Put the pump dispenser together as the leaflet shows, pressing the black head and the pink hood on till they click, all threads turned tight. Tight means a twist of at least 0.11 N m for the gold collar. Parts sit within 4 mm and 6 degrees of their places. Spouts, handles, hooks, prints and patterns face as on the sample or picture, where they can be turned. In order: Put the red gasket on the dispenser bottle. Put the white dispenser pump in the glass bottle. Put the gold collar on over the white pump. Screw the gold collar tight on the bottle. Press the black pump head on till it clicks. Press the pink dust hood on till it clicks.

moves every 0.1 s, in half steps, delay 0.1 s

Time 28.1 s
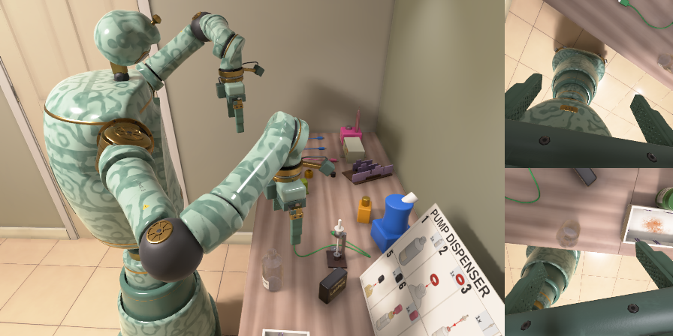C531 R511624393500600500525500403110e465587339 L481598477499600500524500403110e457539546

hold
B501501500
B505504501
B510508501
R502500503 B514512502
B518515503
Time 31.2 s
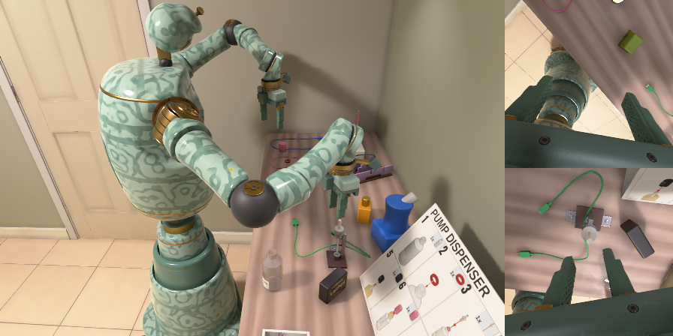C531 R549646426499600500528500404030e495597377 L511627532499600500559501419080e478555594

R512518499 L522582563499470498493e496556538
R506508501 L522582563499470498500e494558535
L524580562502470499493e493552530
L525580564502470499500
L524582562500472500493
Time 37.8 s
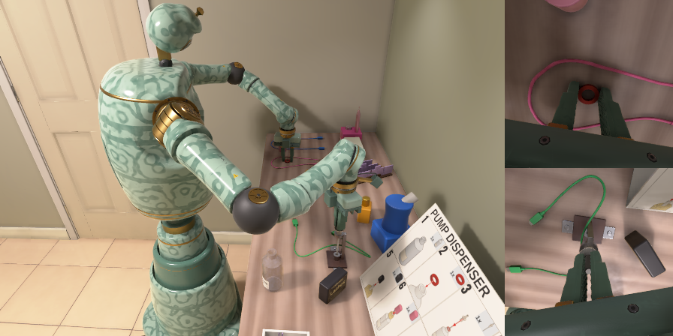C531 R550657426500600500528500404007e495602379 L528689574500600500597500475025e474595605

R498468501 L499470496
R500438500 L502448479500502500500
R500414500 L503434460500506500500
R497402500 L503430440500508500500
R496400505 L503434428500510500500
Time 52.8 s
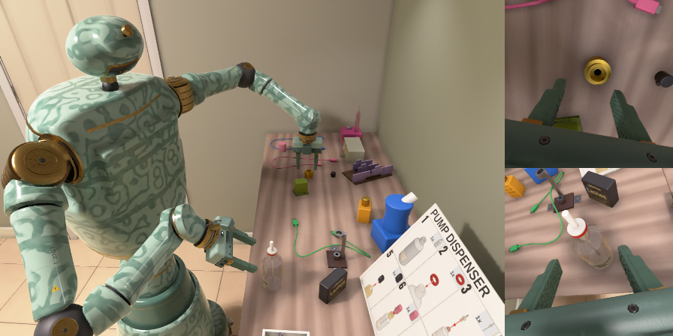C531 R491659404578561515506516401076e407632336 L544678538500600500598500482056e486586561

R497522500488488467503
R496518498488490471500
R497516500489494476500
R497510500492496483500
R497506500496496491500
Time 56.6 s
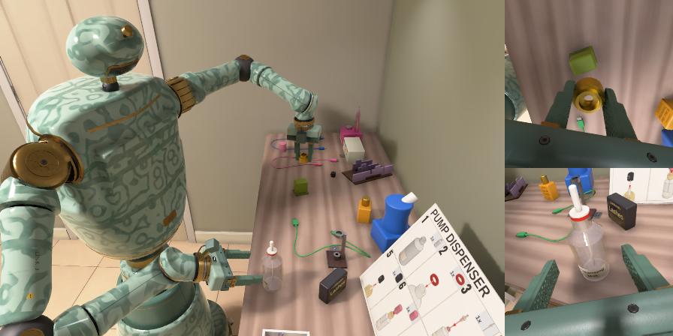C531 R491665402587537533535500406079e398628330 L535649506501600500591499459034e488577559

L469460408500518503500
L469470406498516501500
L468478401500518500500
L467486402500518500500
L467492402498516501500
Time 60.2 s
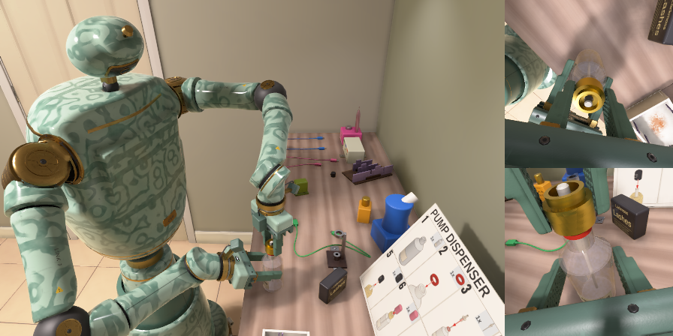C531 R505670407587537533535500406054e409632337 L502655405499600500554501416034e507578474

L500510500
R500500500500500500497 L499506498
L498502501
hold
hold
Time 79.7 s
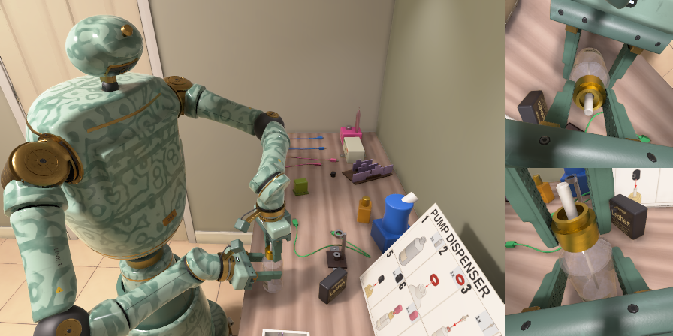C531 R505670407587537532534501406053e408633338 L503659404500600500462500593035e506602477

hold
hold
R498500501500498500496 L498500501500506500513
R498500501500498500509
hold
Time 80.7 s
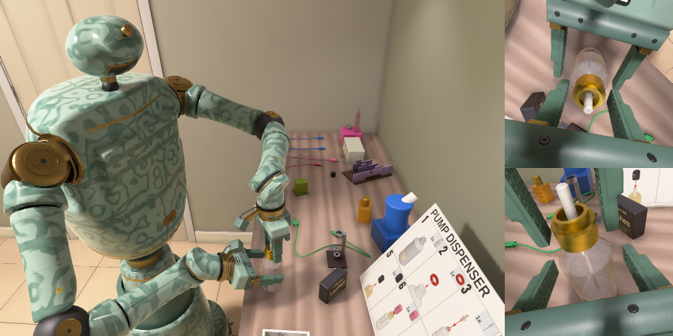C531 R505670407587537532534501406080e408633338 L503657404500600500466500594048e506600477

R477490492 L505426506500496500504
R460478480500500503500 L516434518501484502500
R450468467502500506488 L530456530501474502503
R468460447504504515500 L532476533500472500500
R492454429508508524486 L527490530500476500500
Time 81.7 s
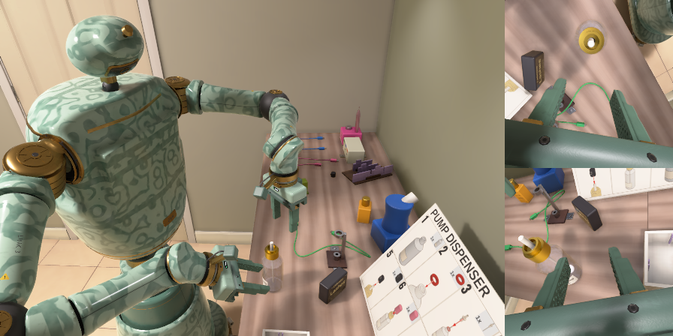C531 R497653379575560528522518404042e402599318 L511641413500600500443500582055e511589486

R506468448504508519500
R505478466504506515500
R503486480502504509500
R501494492
hold
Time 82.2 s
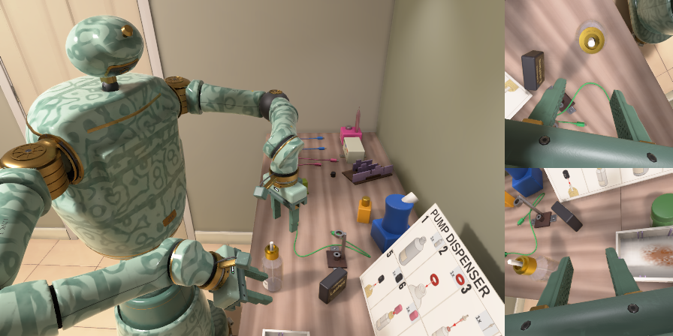C531 R499647369568569526514523404042e402591316 L511641413500600500443500582055e511589486

hold
hold
B501501502
B503503508
B505505518
B508508527
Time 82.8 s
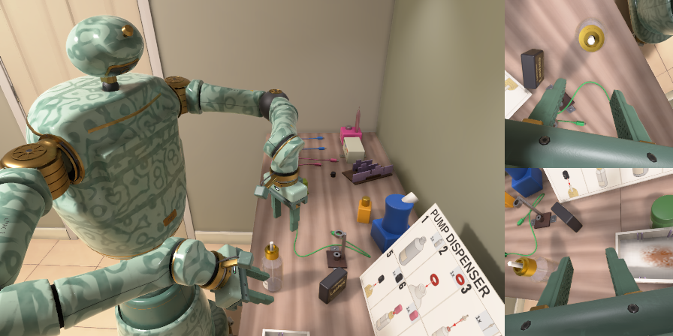C531 R500647370568569526514523404042e404590317 L512641414500600500442500582055e511589487

B510511536
B512514544
B515517551
B517519558
B518521565
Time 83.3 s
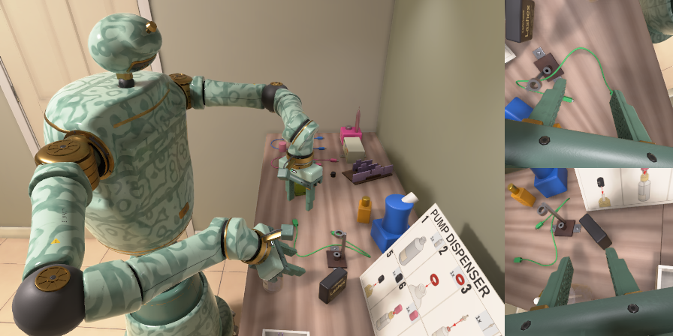C531 R522647393562569537530523407042e441591326 L526641439500600500429500571055e513589514

B520523571
B521524574
B521525577
B521526578
B522527579
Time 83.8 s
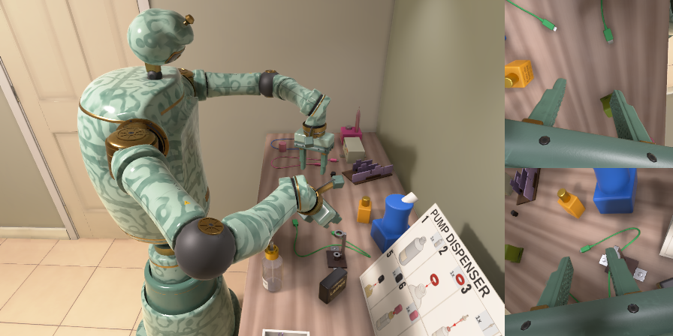C531 R549647440549569553555523420042e491591353 L541641485500600500412500548055e506589554

B522526580
B522525578
B521525575
B520524572
R497498500 B519522568
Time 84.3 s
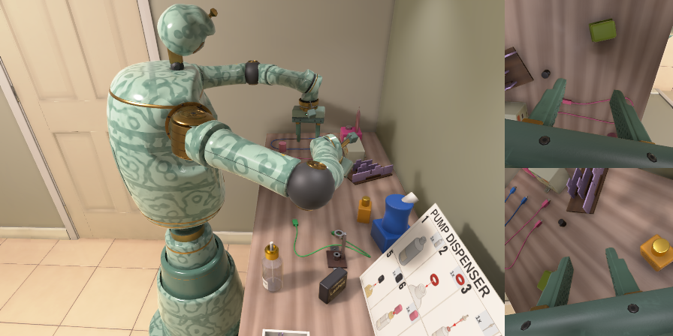C531 R562647490533569564575523437042e525590386 L542641531500600500403500523055e492589585

B518520563
B516518557
B514516549
B512514541
B509510532
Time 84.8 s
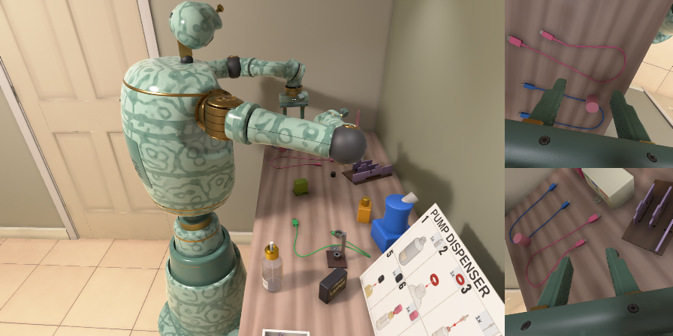C531 R561647537516569570588522458042e552590430 L531641572500600500400500498055e469589613

R499498496500500500500 B507507525
R499498496 B505505515
hold
hold
hold
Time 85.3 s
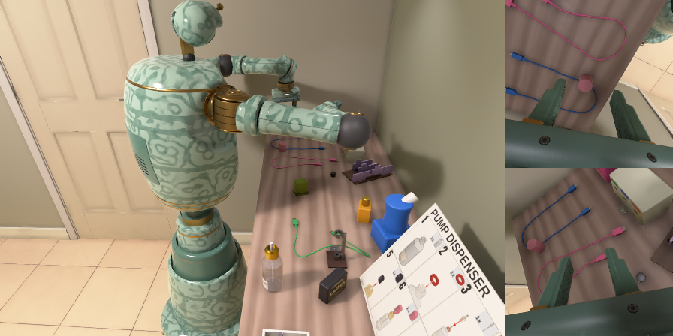C531 R559647549512569571590522463042e556590439 L527641582500600500400500492055e464589618

hold
hold
hold
hold
hold
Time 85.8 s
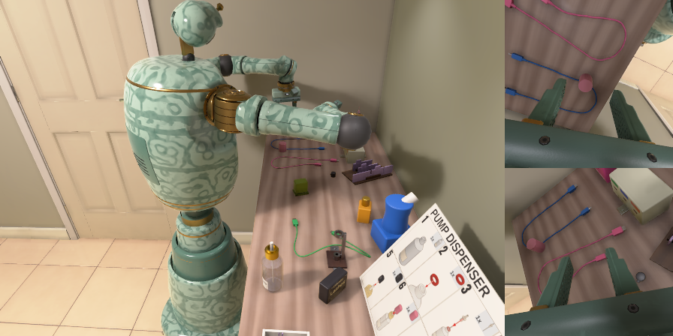C531 R559647549512569571590522463042e556590439 L527641582500600500400500492055e464589618

R500506497497502502500 L498510504500488500500
R504514495492506506500 L497522512500472500500
R507526492484510512500 L494542522500450500500
R510536490479512516500 L493560530500430500500
R512542489476516518500 L492570536499418498500
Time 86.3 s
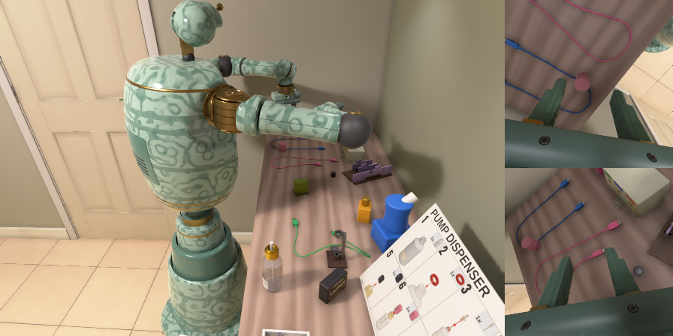C531 R561651547511576564586525456042e557590442 L526648585499600500407499464055e462592619

R513542488473518518500 L490572537499414498500
R512544486472520516500 L489574538500412500500
R512544486472520516500 L490570537502414499500
R514544485474520515500 L491560532502426499500
R514542485472520513500 L494550525499438498500
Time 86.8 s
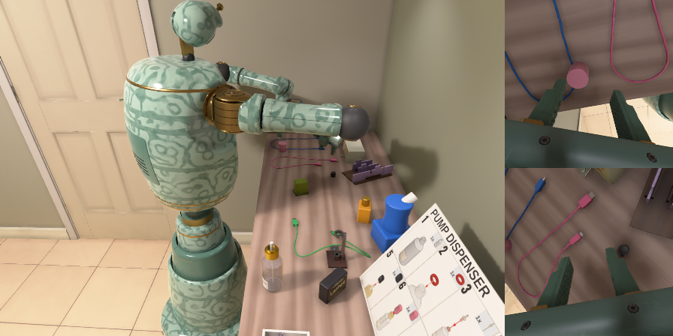C531 R564664544507591541573524436042e559590453 L524668596500600500462500407055e457599621

R514542485471522512500 L496534518499456498500
R514542485471522512500 L496520511500474500500
R514542485472522509500 L498508504502488499500
R511540484473522508500 L500502500
R509534486475520506500e496504548
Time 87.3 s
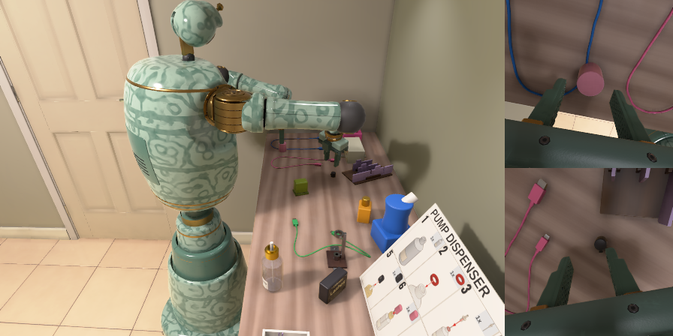C531 R568674540503598517557513419042e560591464 L523675599500600500491500400055e456602621

R507528490479516506500e495502544
R505518494487510502500
R504510495493506500500
hold
hold
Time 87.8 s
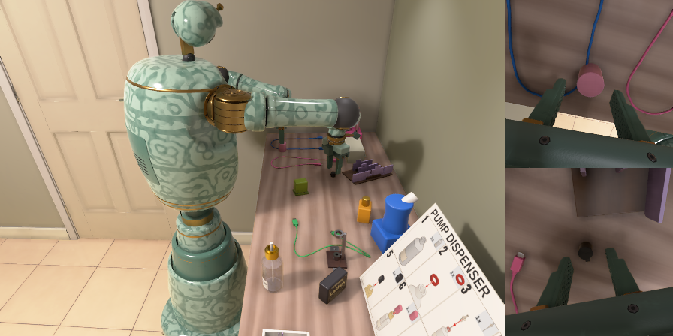C531 R570682538500600500546500411042e558593474 L523675599500600500491500400055e456602621

hold
R498502501
R500506503
R500508503
R498510504498500501500
R498510504
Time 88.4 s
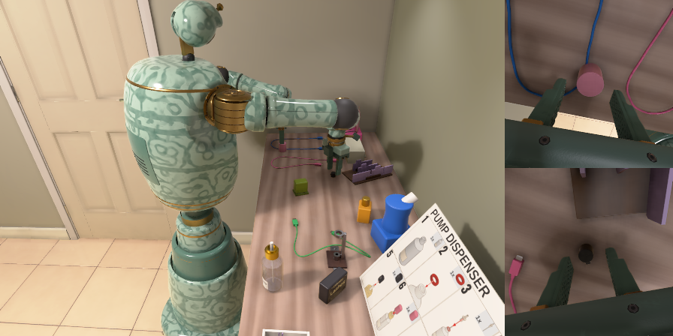C531 R570683538500600500546500411042e558594475 L523675599500600500491500400055e456602621

R498510501
R500510500
R500510500
R500510500
R500510500
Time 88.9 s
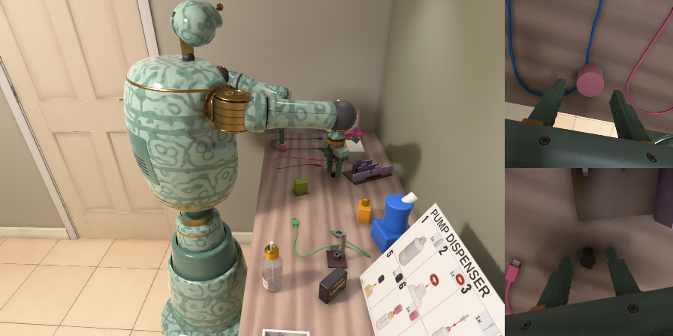C531 R570686539499600500546500411042e557596476 L523675599500600500491500400055e456602621

R500510500
R497510500
R497510500
R500510500
R500498500
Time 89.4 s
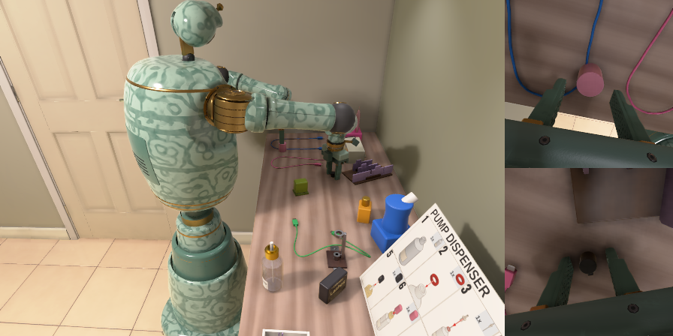C531 R570689539499600500546500411042e557598477 L523675599500600500491500400055e456602621

hold
R500500500
hold
hold
hold
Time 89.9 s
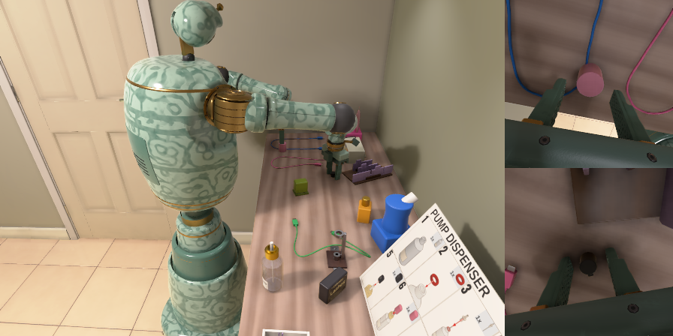C531 R570689539500600500546500411042e557598477 L523675599500600500491500400055e456602621

R500498500500500500469
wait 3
R499500498
hold
hold
L502514499
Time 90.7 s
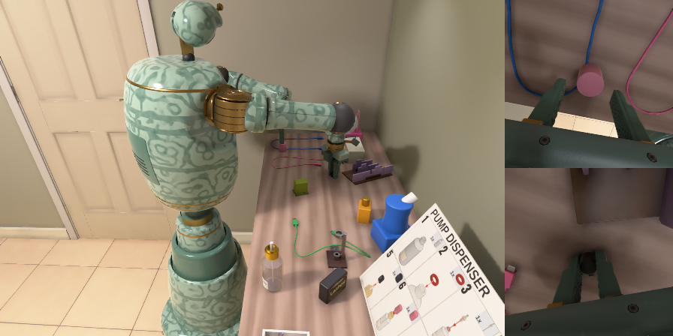C531 R570689539499600500546500411018e557598477 L523675599500600500491500400055e456602621

L503528498
L502538496
L502540499
L500534500
L500522500
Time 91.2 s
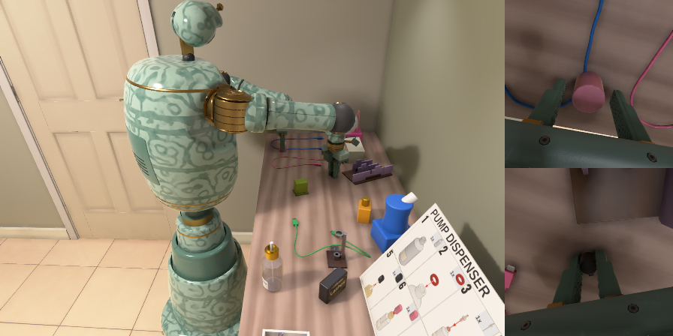C531 R570689539499600500546500411018e557598477 L524685599500600500491500400055e457607618

L499512498
hold
hold
L498498501500500500474
hold
L500498500
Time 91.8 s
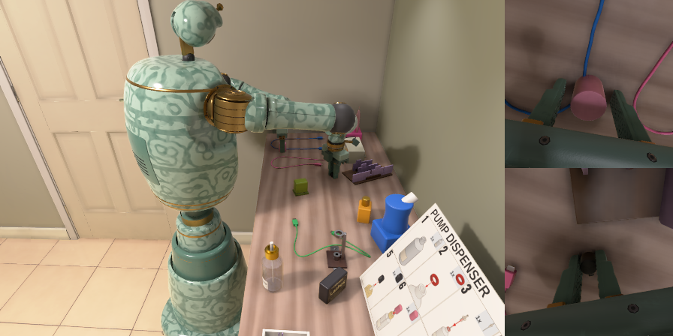C531 R570689539499600500546500411018e557598477 L524686599500600500491500400035e457608618

hold
hold
L499498498500500500494
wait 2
L500500500
R498496501 L500498500
R498484501 L500486500
R497468502499498498500 L501470502
R486442511500490500500 L508448507
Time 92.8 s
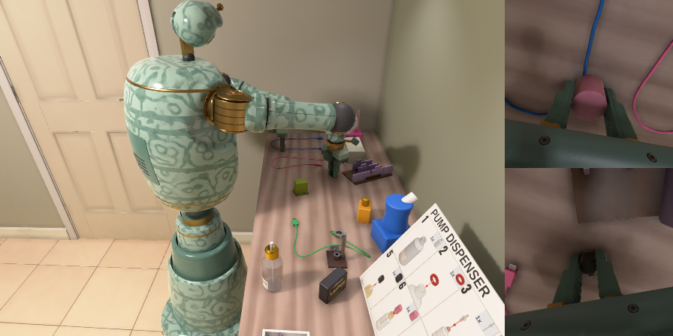C531 R570687539500600500546500411018e558596476 L524684599500600500491500400035e457607618

R472422523500482500500 L517430512
R461414534500476500500 L528418521
R452416543498470501500 L538416527
R449418546498468501500 L541418532
R449418546500468500500 L542420529
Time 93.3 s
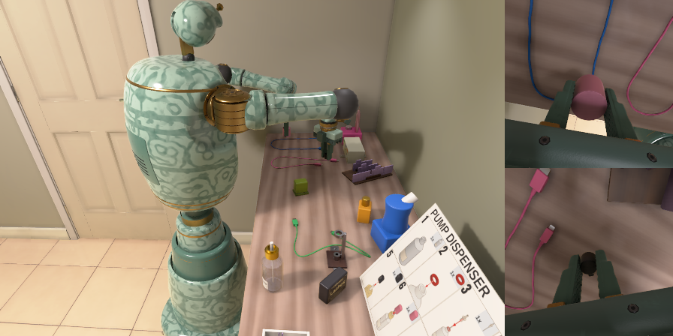C531 R561666547500600500563500423018e558584480 L531664604500600500491500400035e462596618

R456426538500472500500 L534430525
R464440532498478501500 L527444520
R474458522500484503500 L521462514
R484474512501490502500 L512478509
R492488506 L504490502
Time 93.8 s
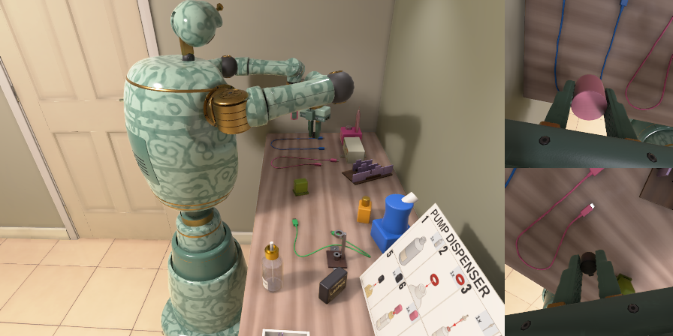C531 R551650556500600499579500438018e556576486 L539649610500600500491500400035e467589614

hold
hold
hold
B499499498
B496496491
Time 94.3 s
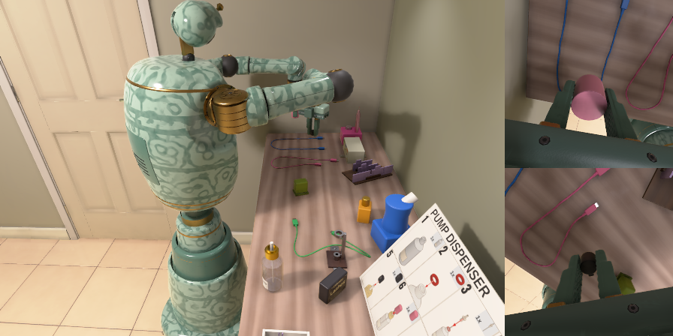C531 R551649556500600500579500439018e556576485 L540649610500600500490500400035e467589614

L499498498 B492492480
B488488469
B483484460
B479481451
B476479444
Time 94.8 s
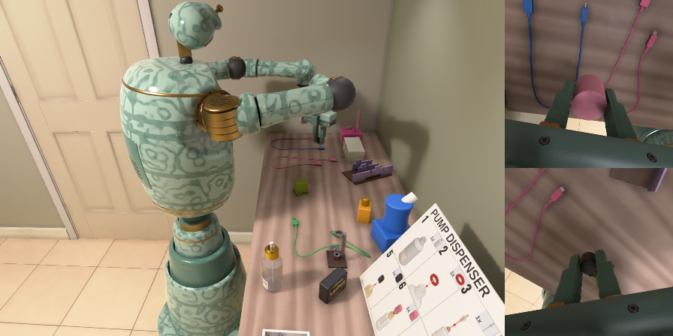C531 R555649531500600500570500429018e551576460 L551649585500600500478500402035e479589599

B473476437
L499498498 B471474431
B469472426
B467471423
B466471422
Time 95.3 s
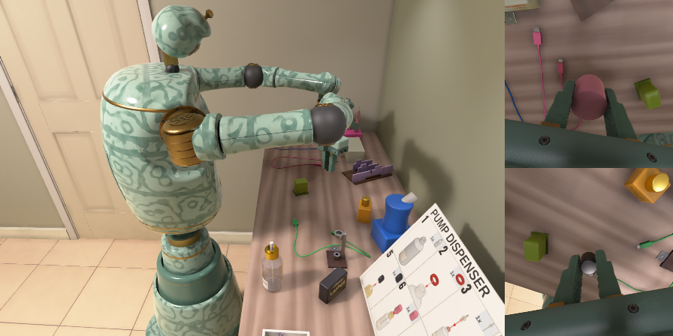C531 R552649476499600500549500413018e529576409 L563649530500600500453500412035e497589562

B466471421
B467471423
B468472425
B470474430
B473475435
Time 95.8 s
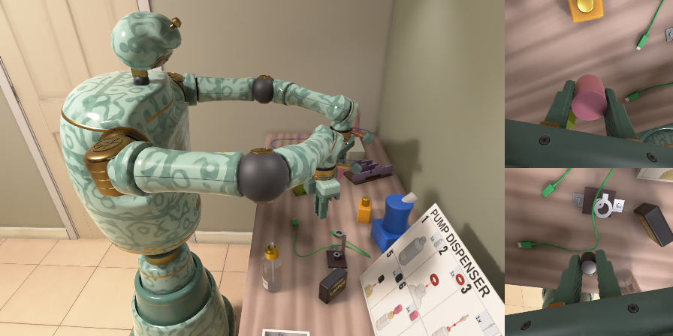C531 R532649421500600500522500402018e491576363 L558649469500600500429500429035e504589519

B476478443
B479481451
B482484458
B487487467
B491491478
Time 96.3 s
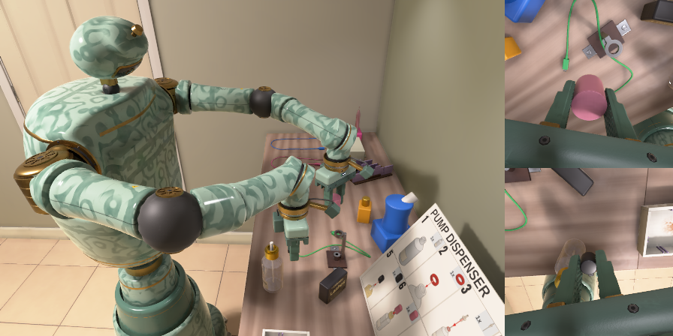C531 R512649391500600500504500400018e462576341 L546648433500600500418500443035e503589492

R501500502498500501500 B496495489
hold
hold
hold
hold
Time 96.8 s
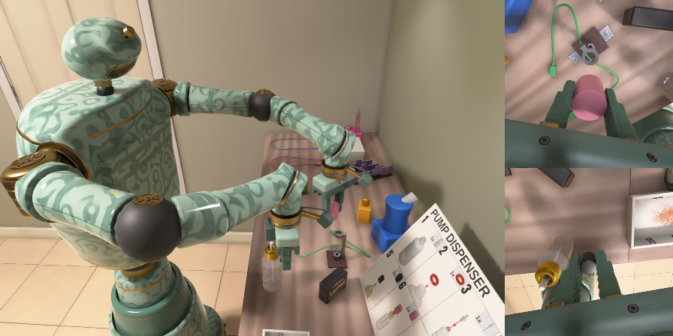C531 R510649388499600500502500400018e459576339 L545649430500600500417500445035e502589489

hold
hold
hold
R494492509
R490482520
R481478542500498500500
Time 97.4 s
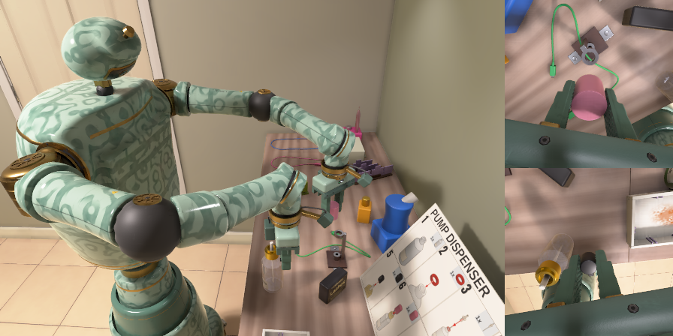C531 R509648389499600500502500400018e459575340 L545649430500600500417500445035e502589489

R473478560
R471484564500498500500
R475492554
R482496539503498500500
R488498524
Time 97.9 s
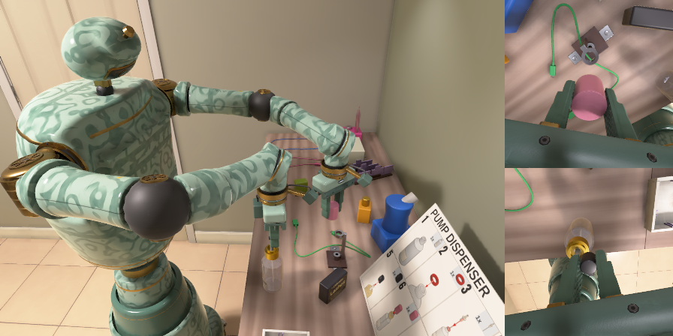C531 R503644402499600499503499400018e461571345 L545649430500600500417500445035e502589489

R496498511
hold
hold
hold
R500508500
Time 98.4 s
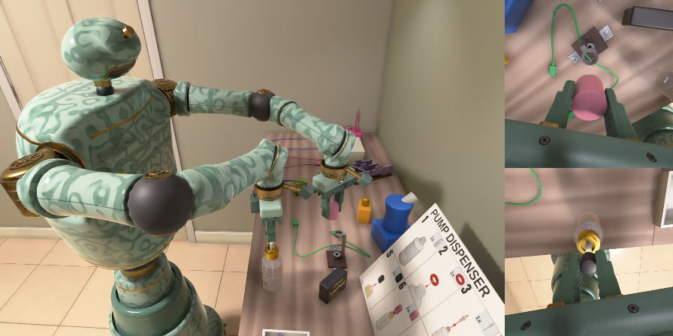C531 R502644405499600501504501400018e462571346 L545649430500600500417500445035e502589489

R498518501498498501500
R498520501498496501500
R501518502
R500516500
R498516501
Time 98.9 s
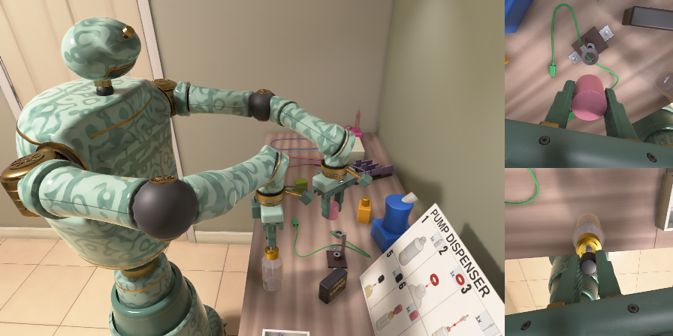C531 R502649405498600500506500400018e463574347 L545649430500600500417500445035e502589489

R498516501
R498518501
R499516498
R499516498
R499518498500500500500
